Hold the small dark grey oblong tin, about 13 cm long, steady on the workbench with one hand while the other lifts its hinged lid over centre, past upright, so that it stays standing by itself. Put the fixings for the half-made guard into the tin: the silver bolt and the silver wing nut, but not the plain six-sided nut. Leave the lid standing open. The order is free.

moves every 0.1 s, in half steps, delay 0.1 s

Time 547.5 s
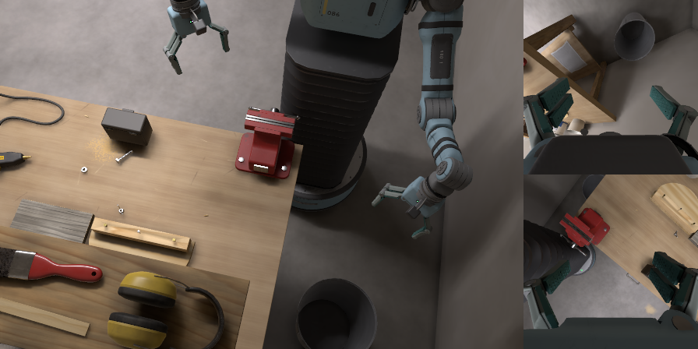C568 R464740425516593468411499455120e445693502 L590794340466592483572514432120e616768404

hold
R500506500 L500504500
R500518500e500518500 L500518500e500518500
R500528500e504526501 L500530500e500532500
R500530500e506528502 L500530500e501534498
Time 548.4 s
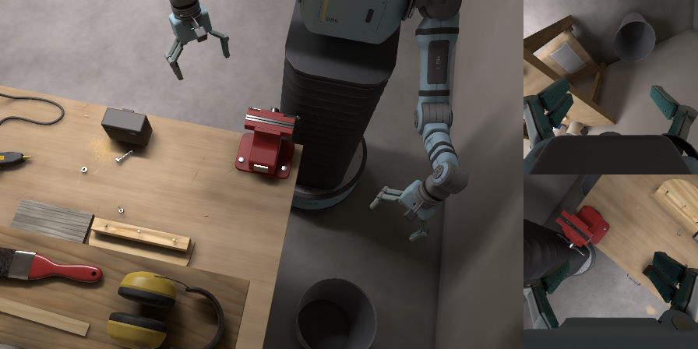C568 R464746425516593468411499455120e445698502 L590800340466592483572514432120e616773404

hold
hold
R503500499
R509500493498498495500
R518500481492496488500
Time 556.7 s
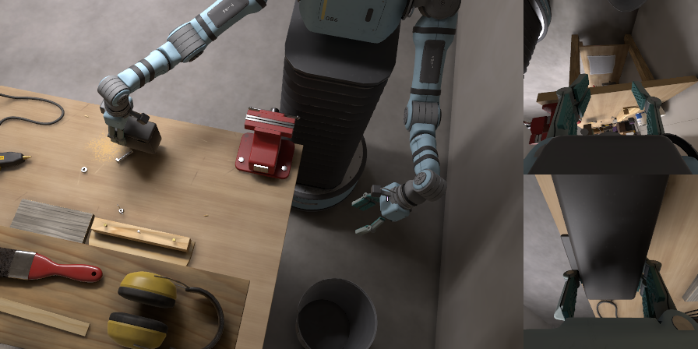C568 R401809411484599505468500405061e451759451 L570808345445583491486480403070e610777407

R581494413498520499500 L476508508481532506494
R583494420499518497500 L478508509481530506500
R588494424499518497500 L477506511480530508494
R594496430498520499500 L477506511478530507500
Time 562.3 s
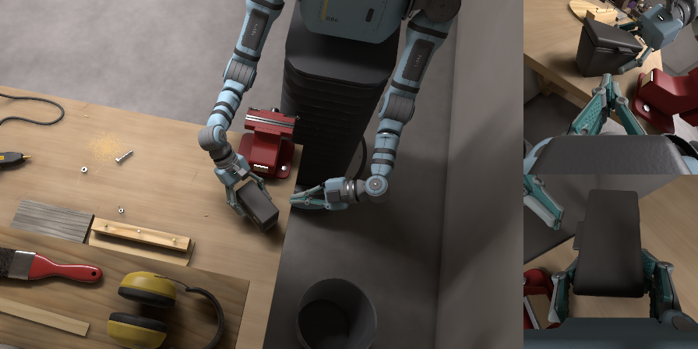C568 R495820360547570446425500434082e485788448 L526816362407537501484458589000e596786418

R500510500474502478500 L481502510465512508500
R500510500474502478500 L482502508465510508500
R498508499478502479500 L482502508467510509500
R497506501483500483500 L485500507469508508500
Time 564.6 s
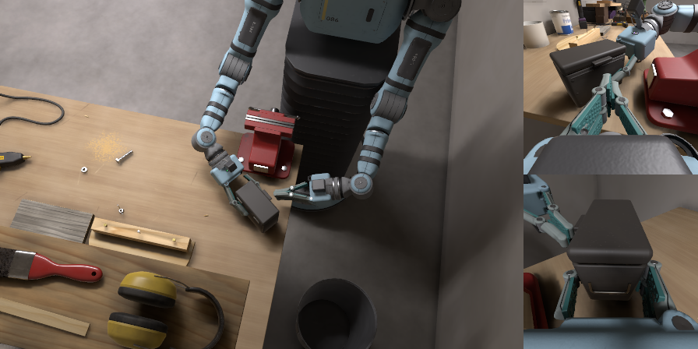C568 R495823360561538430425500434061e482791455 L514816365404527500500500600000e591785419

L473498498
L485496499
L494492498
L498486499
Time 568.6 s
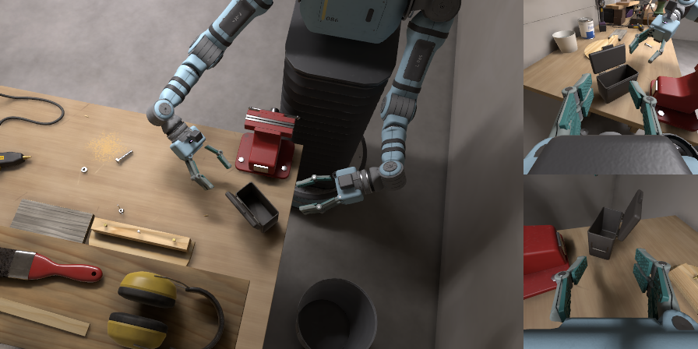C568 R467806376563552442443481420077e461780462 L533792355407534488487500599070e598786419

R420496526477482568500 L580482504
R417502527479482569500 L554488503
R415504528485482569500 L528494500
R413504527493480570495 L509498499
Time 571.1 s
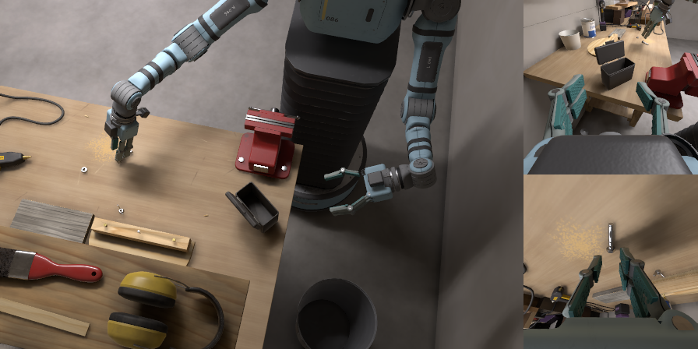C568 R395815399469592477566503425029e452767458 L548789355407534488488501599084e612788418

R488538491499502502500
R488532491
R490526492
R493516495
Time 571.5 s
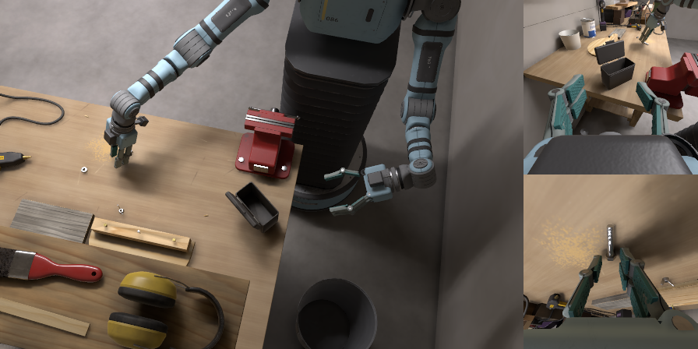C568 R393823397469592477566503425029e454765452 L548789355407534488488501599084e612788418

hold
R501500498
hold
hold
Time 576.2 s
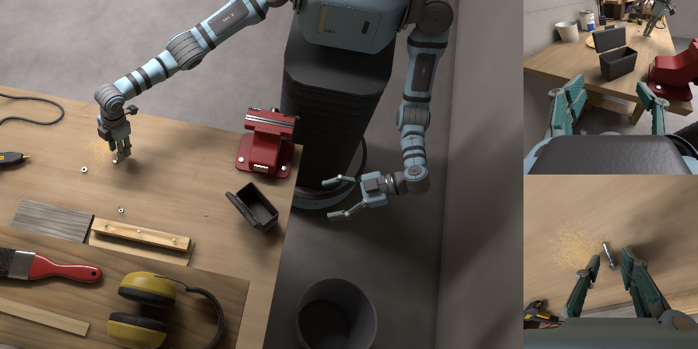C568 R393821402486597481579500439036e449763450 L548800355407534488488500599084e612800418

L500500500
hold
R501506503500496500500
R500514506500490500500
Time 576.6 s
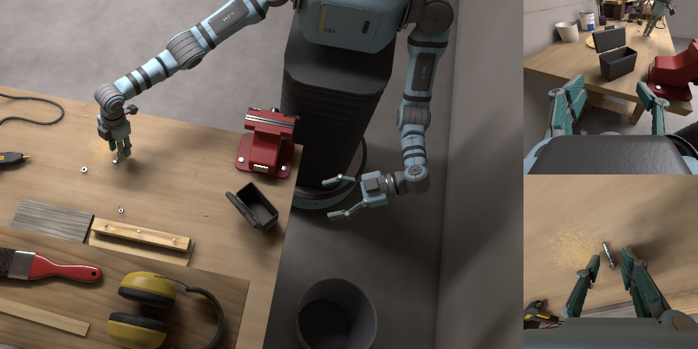C568 R393821402486597481579500439036e449763449 L548800355407534488488500599084e612799418

R499518508500488500500
R499516508499488502500
R500512506499492502500
R501504503500496500500
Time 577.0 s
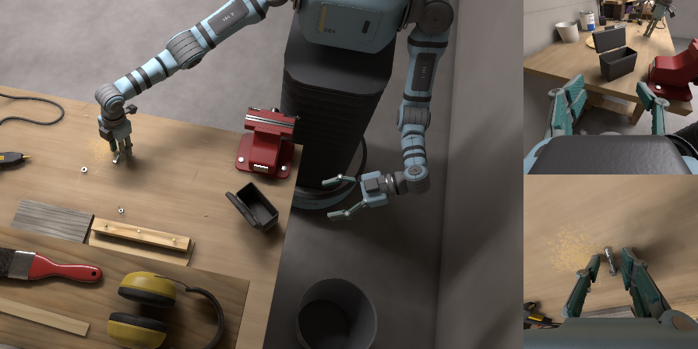C568 R393825403487597480584500446036e449764450 L548800355407534488488500599084e612799418

hold
R500500500
hold
hold
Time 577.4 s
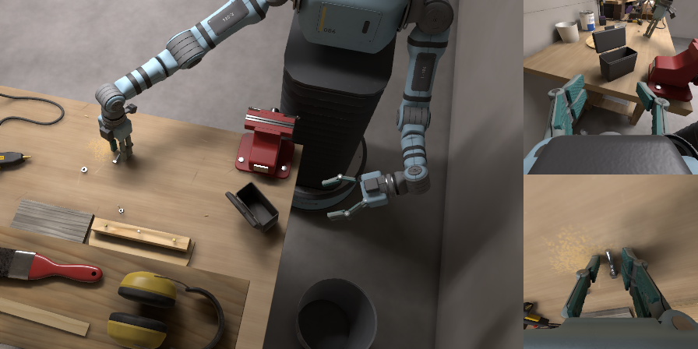C568 R393825404487597480585500447036e449764451 L548800355407534488488500599084e612799418

R500498500500500500472
hold
hold
hold
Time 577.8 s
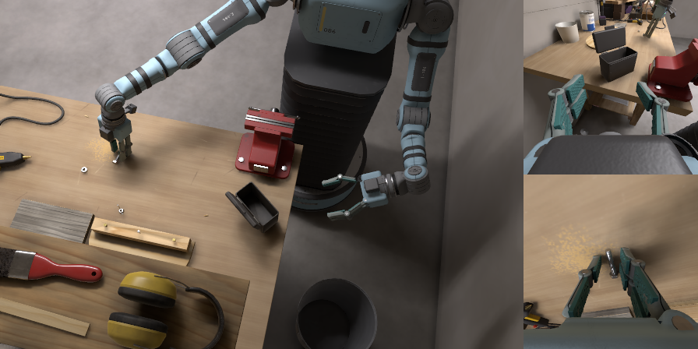C568 R393825404487597480585500447023e449764450 L548800355407534488488500599084e612799418

hold
hold
hold
hold
R501496498 L500496500
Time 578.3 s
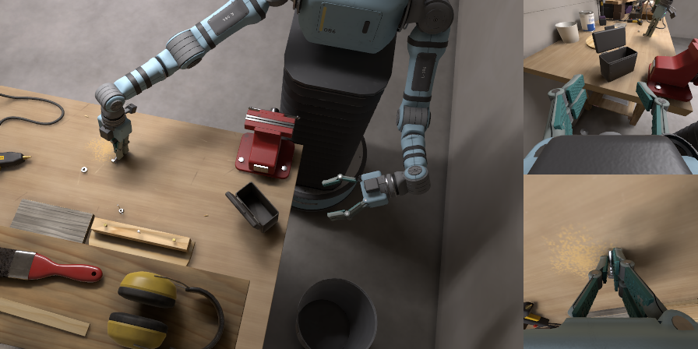C568 R393825404487597480585500447008e449764450 L548800355407534488488500599084e612799418

R501484498e499486502 L500484500e500484500
R500466500e499470504 L500466500e500466500
R501450503e498460506 L500450500e500454500
R501446503e498458506 L501446503e501452498
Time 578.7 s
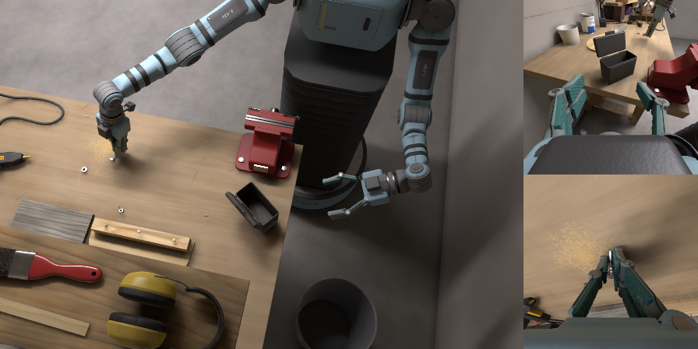C568 R393820403487597480585500447008e449761451 L548795355407534488488500599084e612796418

R502452501e499458502 L501452503e500456500
R500458500e500458500 L502460501e500458500
R500462500e500460500 L500464500e499460502
R500466500e500460500 L500468500e499460502
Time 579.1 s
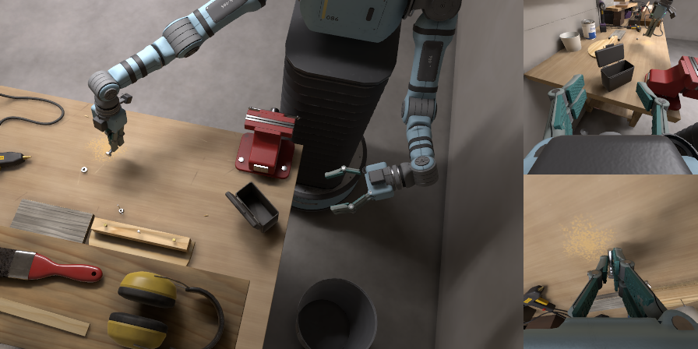C568 R393810403487597480585500447008e449752451 L548785355407534488488501599084e612787417

R500476500e501460498 L500476500e500464504
Re501476498
hold
hold
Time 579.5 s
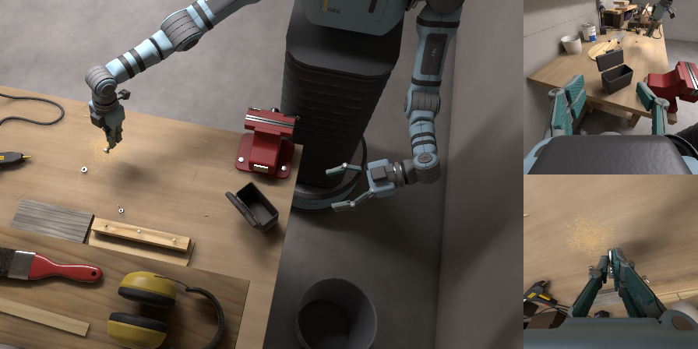C568 R393806404487597480585500447008e449744450 L548781355407534488488500599084e612780418

hold
hold
R522496493499494504500
R548492486499486508500
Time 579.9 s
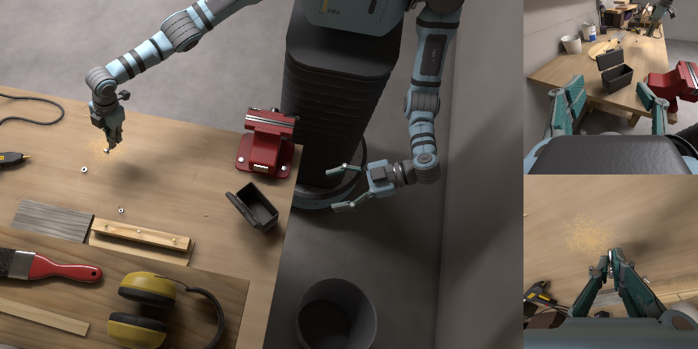C568 R393806403487597479585500447008e449745450 L548781355407534488488500599084e612780418

R580494479500478511500
R602494472500472511500
R614494470500468513500
R612494467500466513500
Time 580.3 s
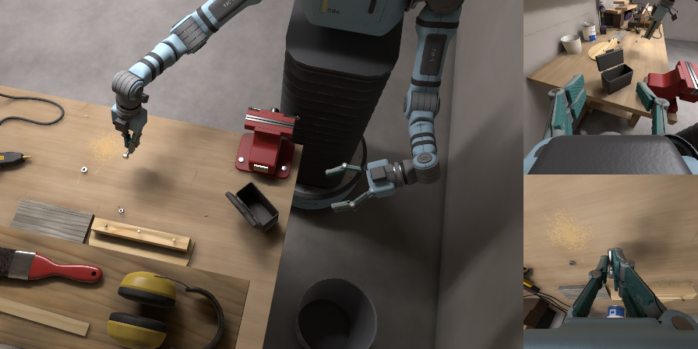C568 R410804398481595477592509462008e452760460 L548781355407534488488500599084e612780418

R611494466500468511500
R609494466500468511500
R611492466498464510500
R611492466497462509500
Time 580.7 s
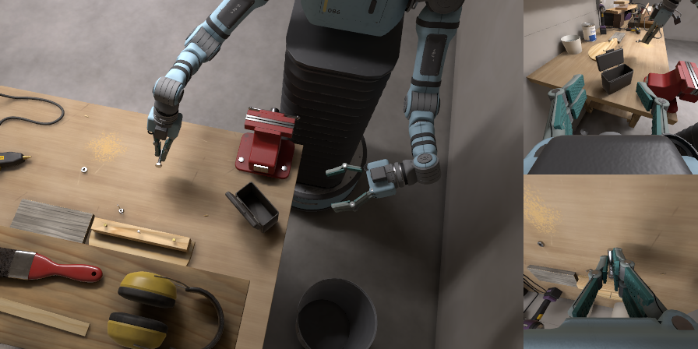C568 R433803391477593472597519483008e460771461 L548781355407534488488500599084e612780418

R611492466495462507500
R609494466493462506500
R607494465493460506500
R607492465493460506500
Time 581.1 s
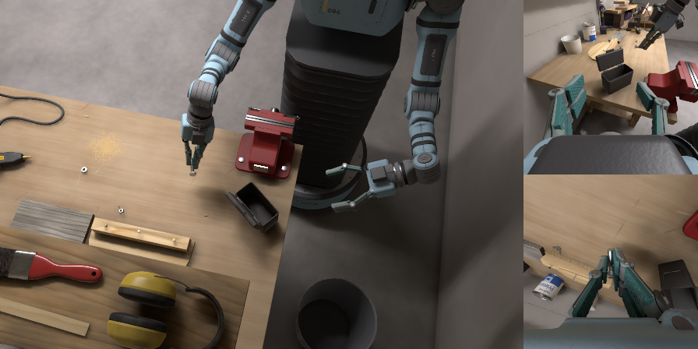C568 R455801384480590462596525509008e473780457 L548781355407534488488500599084e612780418

R609492464495460507500
R605494464495462507500
R597494461495464507500
R588494458498466506500
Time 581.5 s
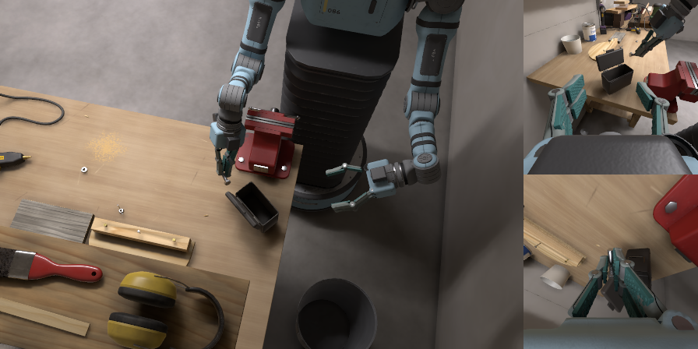C568 R477800377486588454589531534007e491785451 L548781355407534488488500599084e612780418

R567494459513474500500
R544496463527484495500
R531498462535488492500
R525498460537488492500
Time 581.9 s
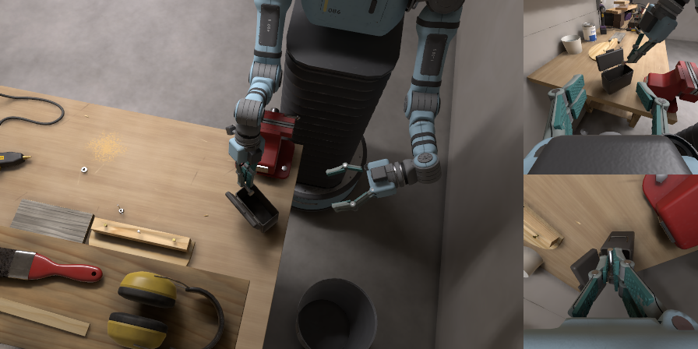C568 R489799369493592461582528550007e504780440 L549781355407534488488501599084e612780418

R523496460534488494500
R521494461533490493500
R516494470525492495500
R512494479518496496500
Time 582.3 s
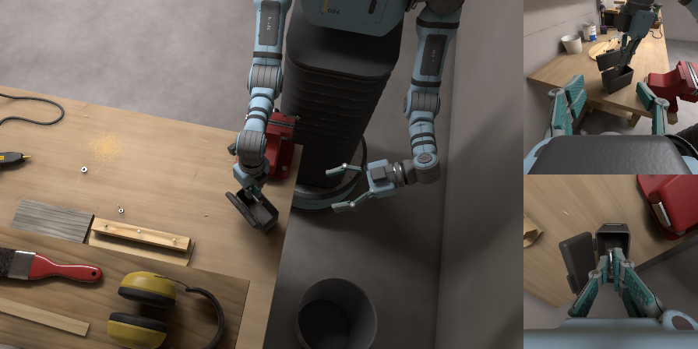C568 R495799360500599490577506563007e504763424 L548781355407534488488501599084e612780418

R505496491507498498500
R499496497
hold
hold
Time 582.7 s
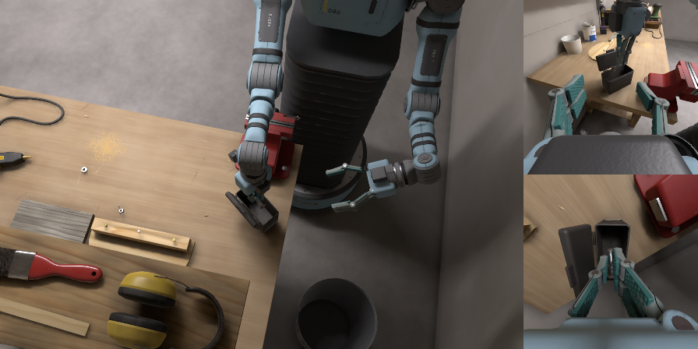C568 R496799358501600495576502565007e503753419 L548781355407534488488500599084e612780418

hold
hold
R500518500500502500500
R500536500
R499550502500502500500
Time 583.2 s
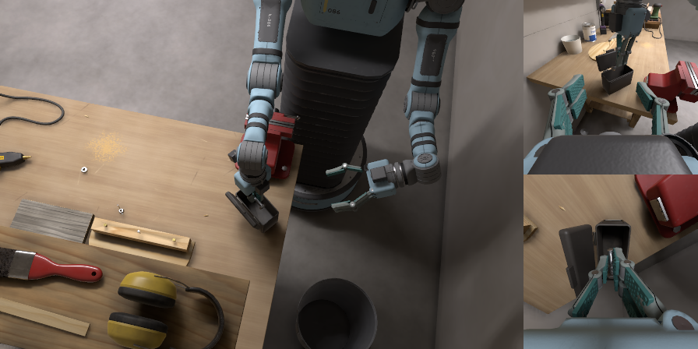C568 R496800358501600495576502564007e503754419 L548781355407534488488500599084e612780418

R499556502500502500500
R501550503
R502540501
R500532500
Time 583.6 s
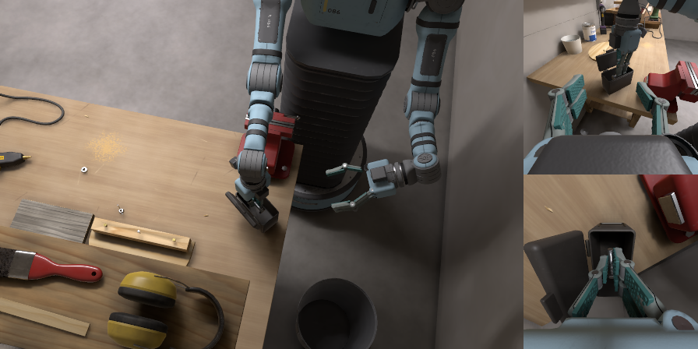C568 R496811358501600496577502564007e503756420 L548781355407534488488500599084e612780418

R500528500500500500506
R500516500
hold
hold
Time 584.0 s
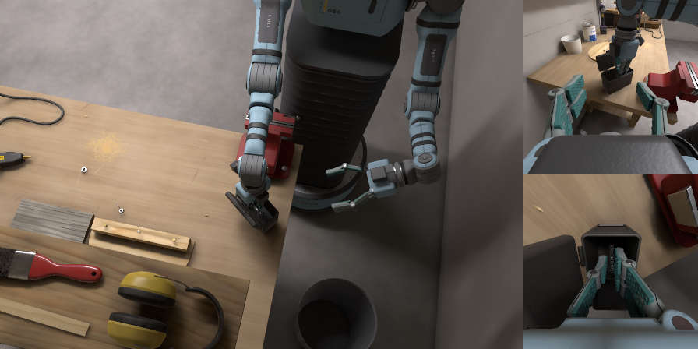C568 R496817358501600496577501564014e503755420 L548781355407534488488500599084e612780418

hold
hold
R500474500500502500500
R503450499500502500504
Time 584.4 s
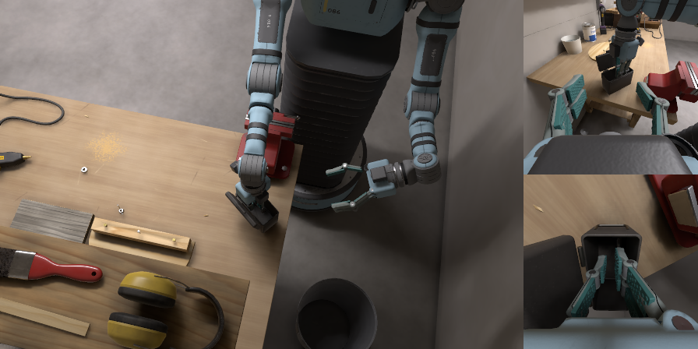C568 R496817358501600496577502564014e503755420 L548781355407534488488500599084e612780418

R503436497
R506438500500500500505
R517452506502500501500
R527472512504500500500
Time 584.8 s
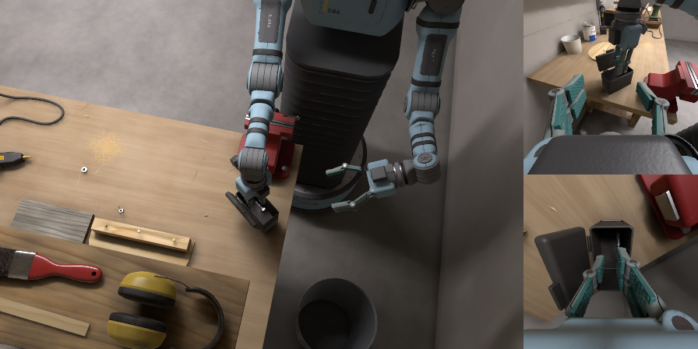C568 R497806358501600495578502563022e503755420 L548781355407534488488500599084e612780418

R533496514
R531516514504500500500
R520534510
R509548505
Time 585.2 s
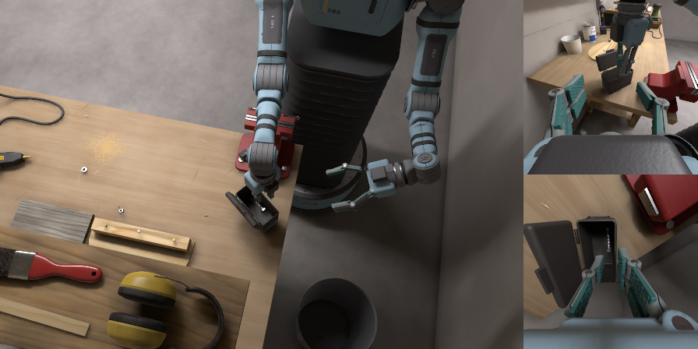C568 R503803360501600497578501563022e508757421 L548781355407534488488500599084e612780418

R500548500
R498538499
R498520499
hold
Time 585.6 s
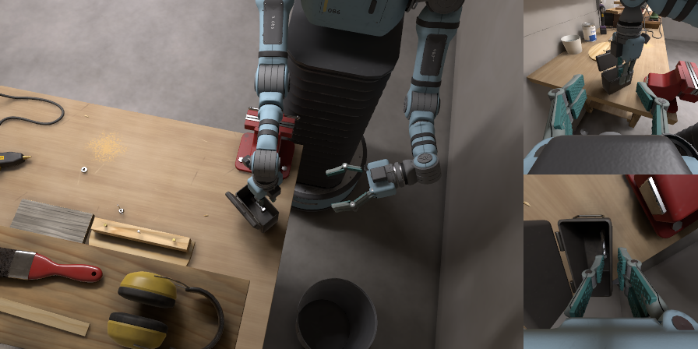C568 R504813361501600499578500563022e508759422 L548781355407534488488500599084e612780418

hold
hold
hold
R499502502500500500478
R499502502500498500500
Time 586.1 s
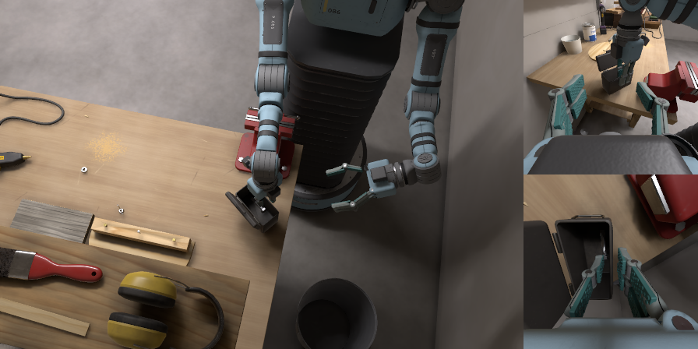C568 R504814361501600498578500563022e508759422 L548781355407534488488500599084e612780418

hold
hold
hold
hold
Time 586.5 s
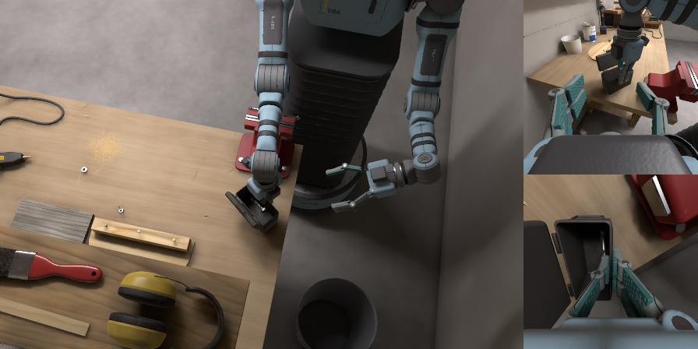C568 R504814361501600498577500564003e508759422 L548781355407534488488500599084e612780418

hold
R494480504
R486464510
R465460515498496499500
R446468520500490500500
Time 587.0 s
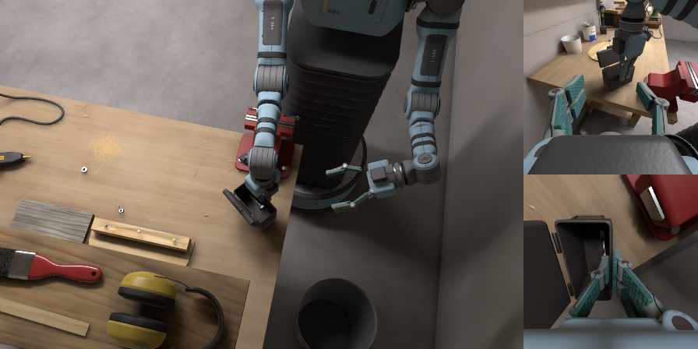C568 R502810362502600498577500564002e507760423 L548781355407534488488500599084e612780418

R423480525500486500500
R409492526500484500500
R402496528499484502500
R400496529501484503500
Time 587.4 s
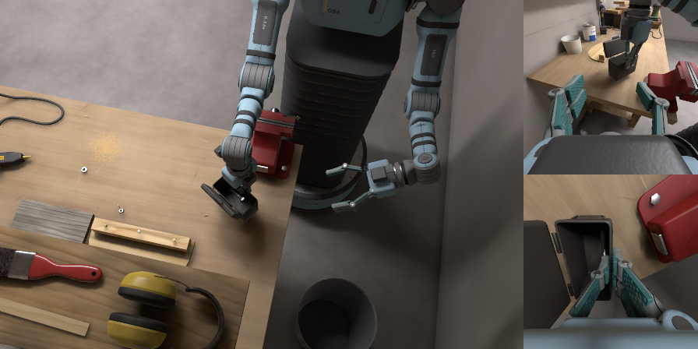C568 R486807367504600498570499572002e498763425 L548781355407534488488500599084e612780418

R400496529501484503500
R401494532499484502500
R404494535499484504500
R406496540499482504500
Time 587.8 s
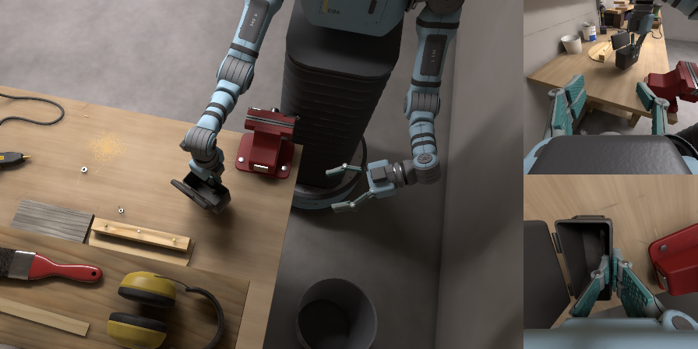C568 R464806373504600498561499579002e484762429 L548781355407534488488500599084e612780418

R409496543499482504500
R411496550499484502500
R415496556501486503500
R418498559501486503500
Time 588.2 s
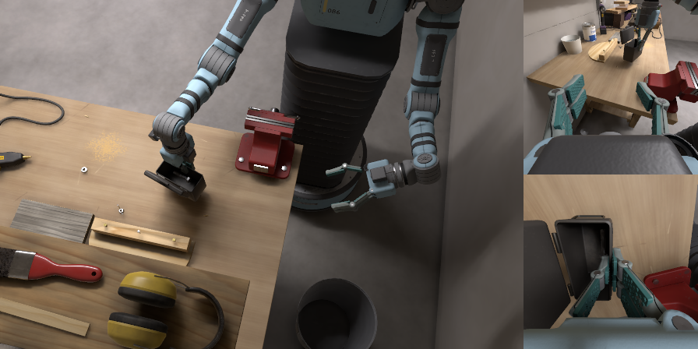C568 R445806383504600498550499587002e471761436 L548781355407534488488500599084e612780418

R423498563499486502500
R426498568499486502500
R430498574501486503500
R433498578501488503500
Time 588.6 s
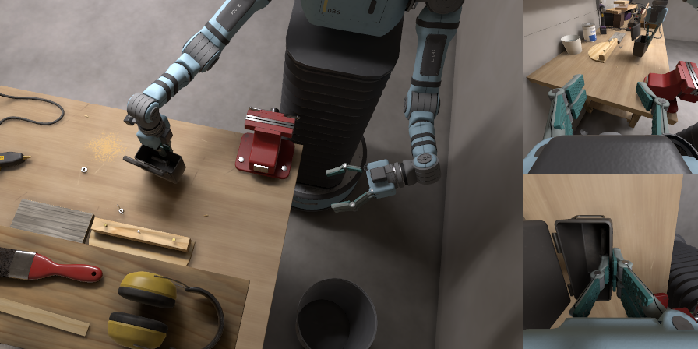C568 R429806397504600498540500591002e460760446 L548781355407534488488500599084e612780418

R435498578501486503500
R437500579499486502500
R437500579499488502500
R440500576501488503500
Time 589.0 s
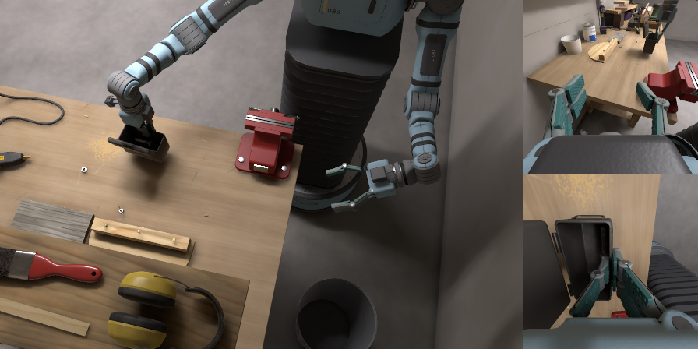C568 R415807413503600498531500595002e451758459 L548781355407534488488500599084e612780418

R446500565501490503500
R454500549501492503500
R461502537501494503500
R470504523499496502500
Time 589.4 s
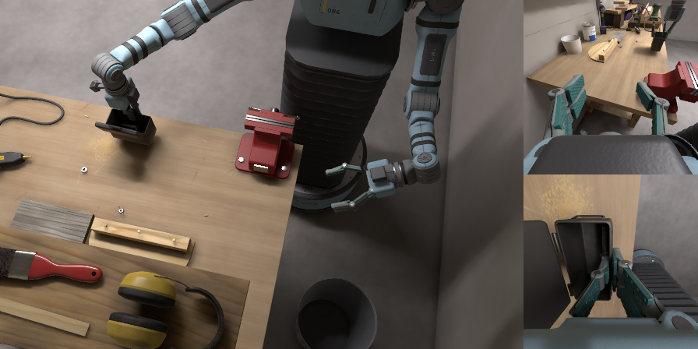C568 R404808426503600499524500597002e446754467 L548781355407534488488501599084e612780418

R483502511499498502500
hold
hold
hold
